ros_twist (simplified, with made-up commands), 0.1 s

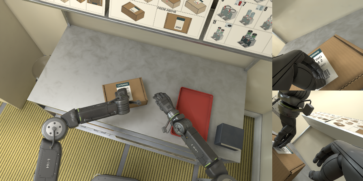R 628 -162 857, 54 45 -71, 54 46 71, 18, tips 12 24 105, 18 54 105, 4 54 105, -10 55 102, -23 56 92. L 637 -1 808, 6 -13 -99, -93 -36 -1, 11, tips 13 -28 105, 18 -51 105, 3 -51 105, -10 -51 102, -23 -53 92. Base. Camera 256 -84 1829, 39 3 -92, 13 -99 2

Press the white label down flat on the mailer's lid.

right_twist: {linear: {x: 0.003, y: -0.001, z: -0.003}, angular: {x: 0.00, y: 0.00, z: 0.00}}
right_gripper: {position: 0.018}
right_thumb: {thumb_x: 0.000, thumb_y: 0.000, thumb_z: 0.000}
right_index: {index_x: 0.000, index_y: 0.000, index_z: 0.000}
right_middle: {middle_x: 0.000, middle_y: 0.000, middle_z: 0.000}
right_ring: {ring_x: 0.000, ring_y: 0.000, ring_z: 0.000}
right_little: {little_x: 0.000, little_y: 0.000, little_z: 0.000}
left_twist: {linear: {x: -0.027, y: 0.057, z: 0.188}, angular: {x: -0.01, y: -0.06, z: -0.17}}
left_gripper: {position: 0.011}
left_thumb: {thumb_x: 0.000, thumb_y: 0.000, thumb_z: 0.000}
left_index: {index_x: 0.000, index_y: 0.000, index_z: 0.000}
left_middle: {middle_x: 0.000, middle_y: 0.000, middle_z: 0.000}
left_ring: {ring_x: 0.000, ring_y: 0.000, ring_z: 0.000}
left_little: {little_x: 0.000, little_y: 0.000, little_z: 0.000}
cmd_vel: {linear: {x: 0.000, y: 0.000}, angular: {z: 0.00}}
